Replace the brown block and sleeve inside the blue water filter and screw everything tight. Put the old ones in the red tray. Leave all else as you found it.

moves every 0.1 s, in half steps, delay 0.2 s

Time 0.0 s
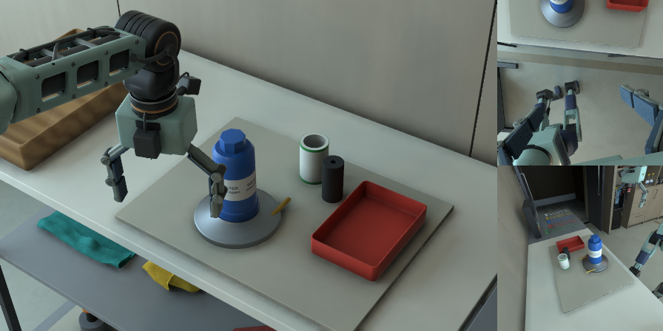C539 R466706477500600501596500472138e411625409

hold
B502498500
B508493500
B515485500
B521478500
B527473500
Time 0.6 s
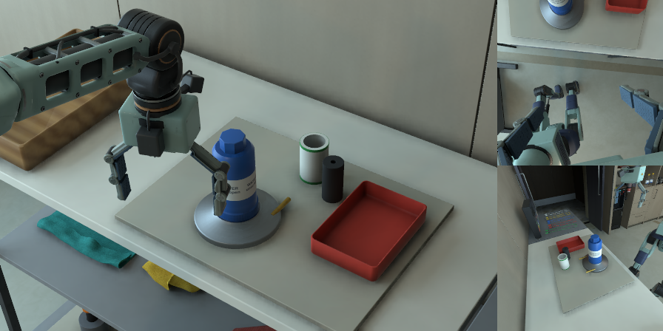C539 R470706480501600501596500472138e415625412

B531470500
B533468500
B532468500
B530470500
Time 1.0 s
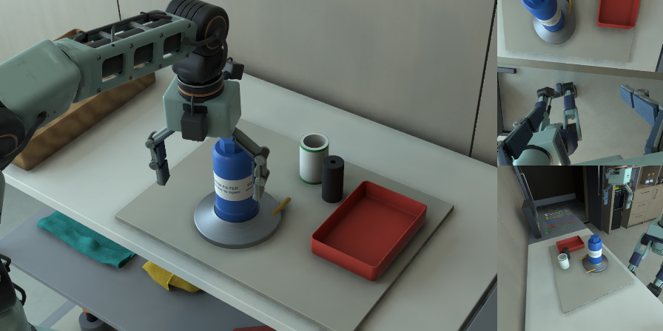C539 R487706489500600501596500472138e431625421

B527474499
B522479499
B516484500
B508491500
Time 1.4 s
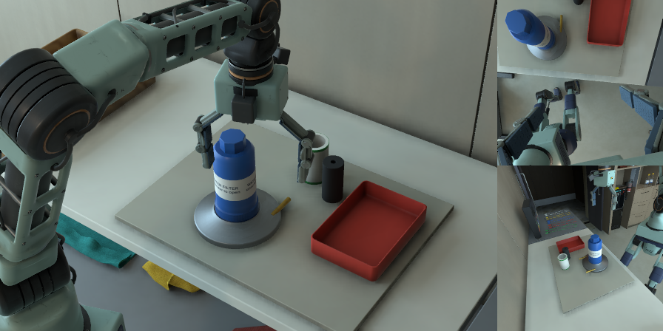C539 R502706497500600500596500472138e446625429

hold
hold
hold
hold
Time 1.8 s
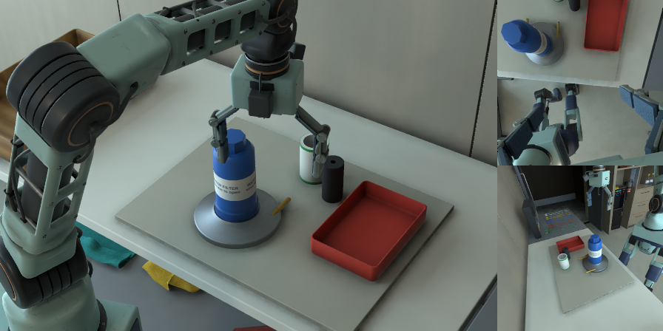C539 R504706498500600500596500472138e449625430

hold
hold
Re490494508
Re473484527
Re460480542
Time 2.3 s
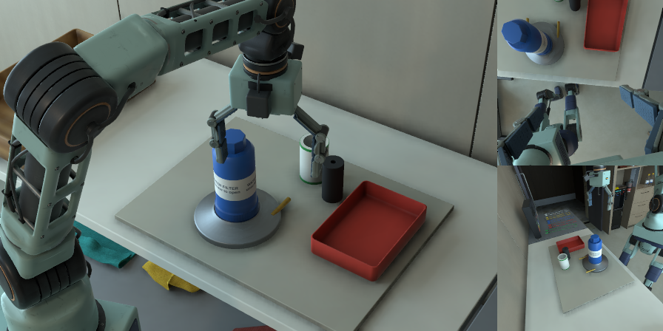C539 R504706498500600501596500472138e449625430

Re456480550
R500500502e456482552
Re458486554
Re460488554
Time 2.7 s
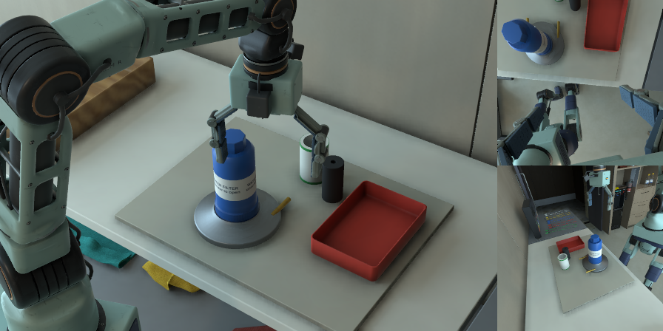C539 R504706498500600501596500472138e439620441

Re462490556
R500502500e468494551
Re477498539
hold
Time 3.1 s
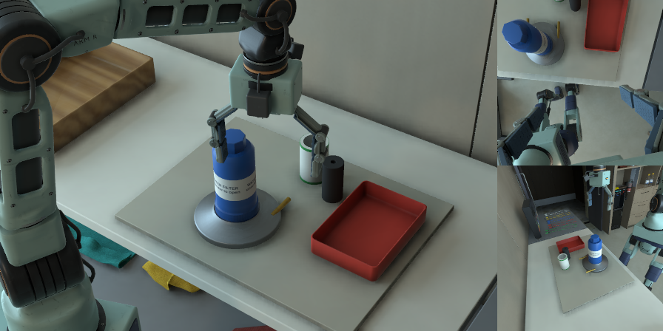C539 R504706498501600500596500472138e430618453

hold
R500500500500504500460
R498502508500528502460e493500522
R495502516498558502460e491502534
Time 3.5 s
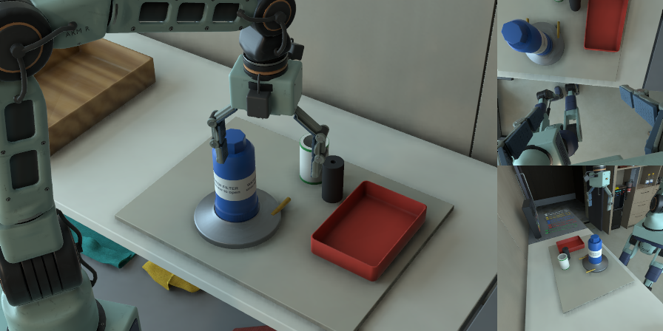C539 R504706498501600500596499471138e429618455

R491506528498590502500e491502538
R488508541498606500500e487502539
R482508551500612498460e482504549
R480508559500616498460e476510563
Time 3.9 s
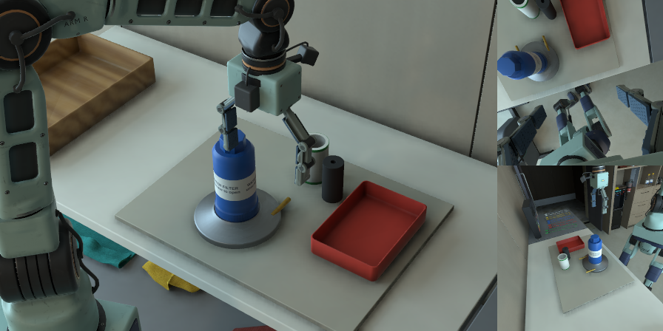C539 R502707504500600500562500422118e427618463

R480508563500614500462e471516575
R480510563500616500500e465522585
R480510563500614500500
R478510561500614500500
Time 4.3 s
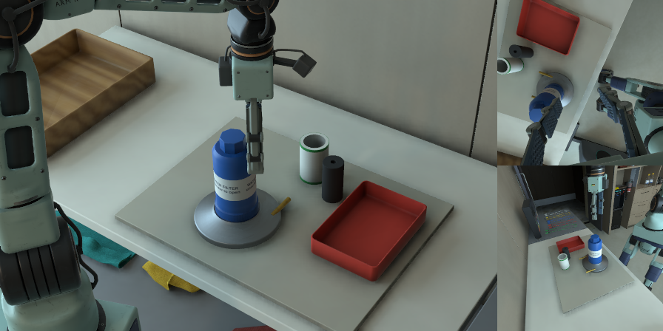C539 R499709516500600500489500401067e423621475

R480510563500614500500
R480510563498614500500
R480510563498616500500e463560587
R480510561500616498500e467562579
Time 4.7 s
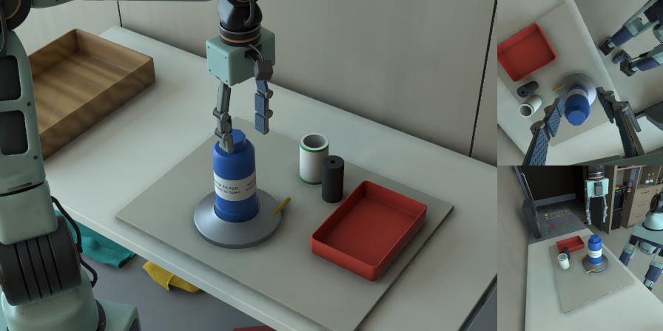C539 R493711531500600500411500454066e413631500

R484508551500614498500e475560567
R488508543500610500500e482556559
R491506530500594500500
R495504520500570500500
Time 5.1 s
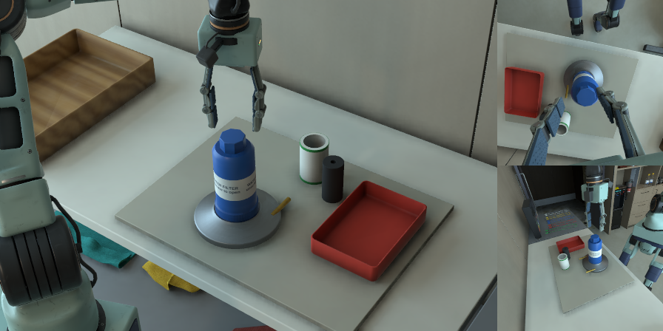C539 R490713543500600499408500538066e406645516

R496502508500538500500
R500500502502512500500
hold
R500500498500500500500
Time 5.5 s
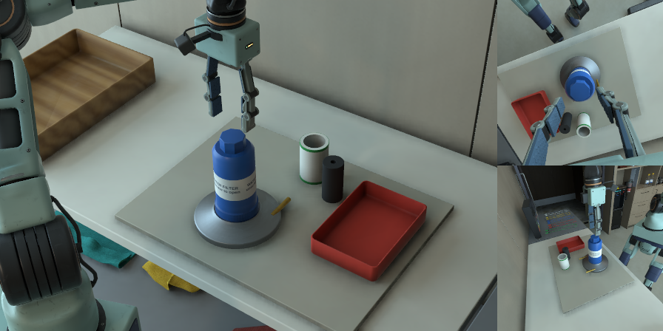C539 R489713546500600500426500567066e405649519

hold
R500502500
R500512500
R500526498
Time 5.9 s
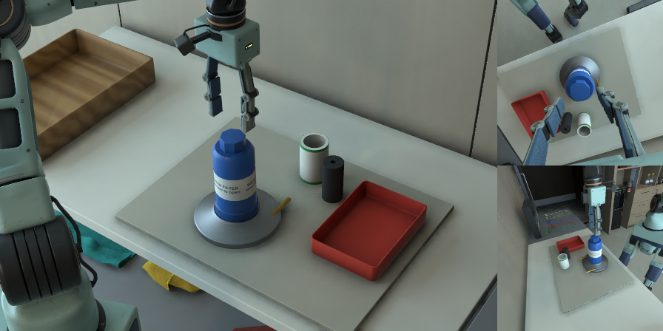C539 R489713546500600500426500567066e405649519

R500540498
R500548498
R500542500
R500532500
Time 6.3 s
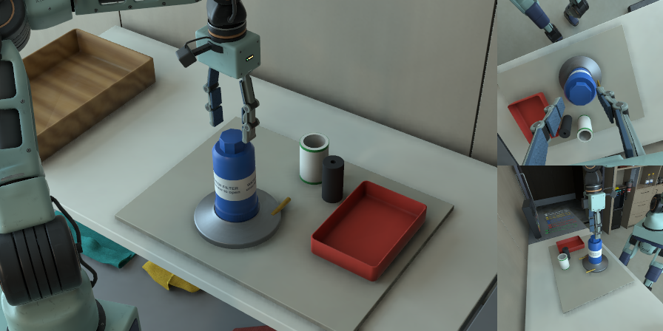C539 R489722545500600500426500567066e405651521

R500518498
hold
hold
hold
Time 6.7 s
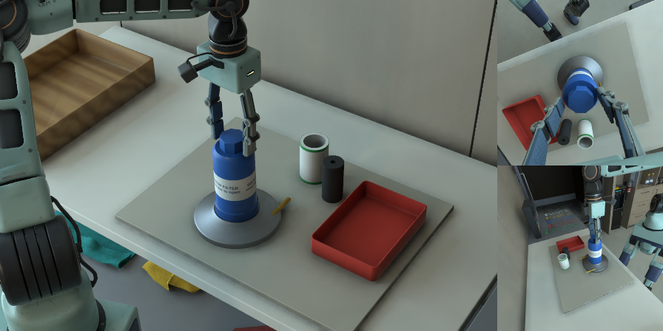C539 R489726545500600500426500567066e404652522

R500500502500500502460
R500500500500500502460
R502500500500500500460
R500498500500500498460
R502500500500500498460
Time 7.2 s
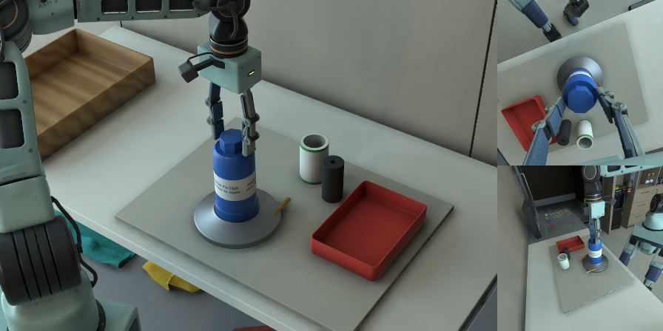C539 R489726545499600500426500567053e405652522

R502500498500500500490e498508504
R502500500500474500490
R500498500500430500490
R500498500500398500500
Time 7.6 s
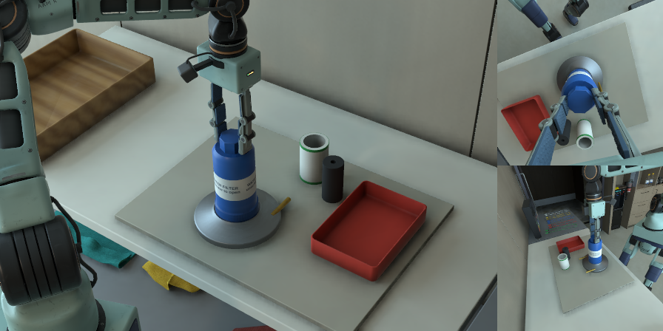C539 R489726546500600500424500565046e405652522

R500498500502386500500
R500498498502388502500e521458463
R500498498502388502500
R500498498502386502500
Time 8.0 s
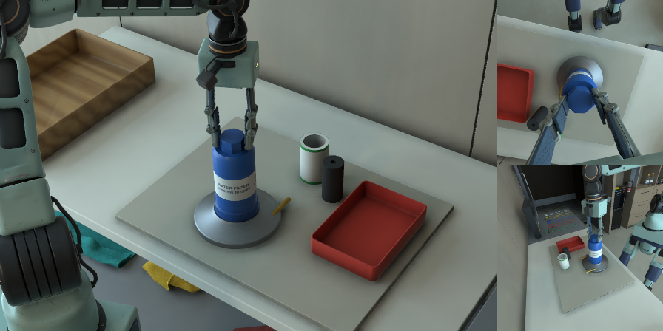C539 R489726546500600500400500496046e408643514

R500498498502388502500
R500498498502388502500e529468465
R500498498500390502500
R500498498500388502500
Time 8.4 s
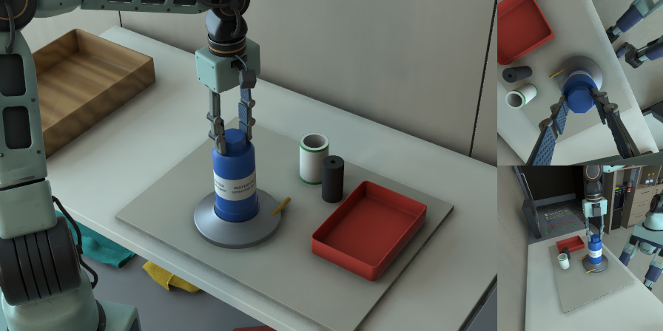C539 R489726546500600500438500422046e413635505

R500498498502388502500
R500498498502390502500e527482471
R500498498502390502500
R500498498502388504500
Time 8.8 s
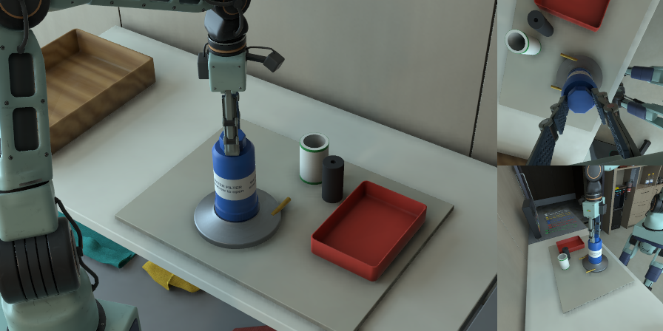C539 R489726546501600500518499402046e419630498

R500498498502388504500
R500498498502392504500
R500496498502390504500
R500496498502390506500e519494485
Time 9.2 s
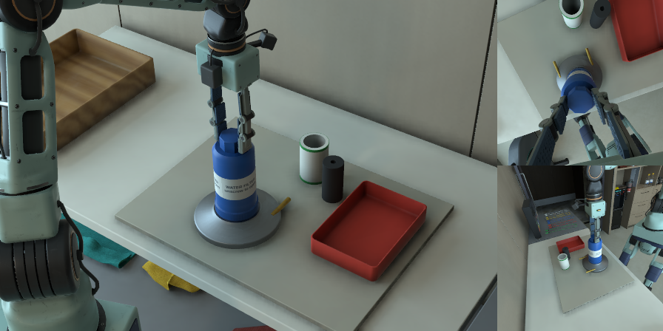C539 R489726546501600499586499449046e425627493

R500496498502388506500
R500496498500388506500
R500496498500390506500
R500496498498390504500
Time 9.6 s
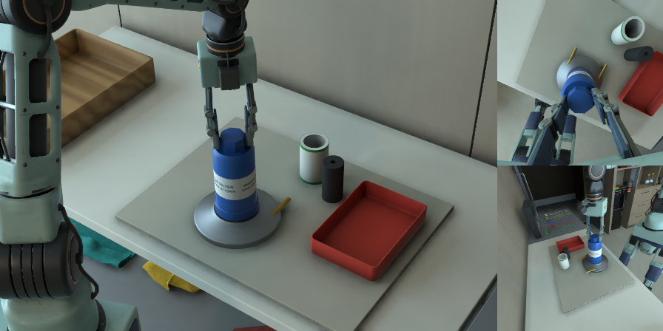C539 R489725546502600500595498531046e428625488

R500496498498390504500
R500496498498388504500e512500500
R500496498498388502500
R500496498498386500500
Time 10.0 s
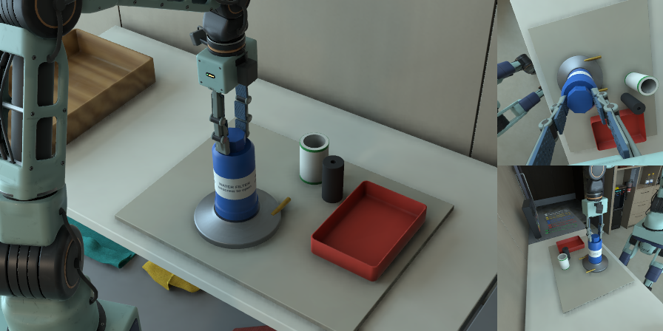C539 R489725546500600501540499591046e432625486

R500496498500386500500
R500496498500410500500
R500496498500444500500
R500498498500468500500
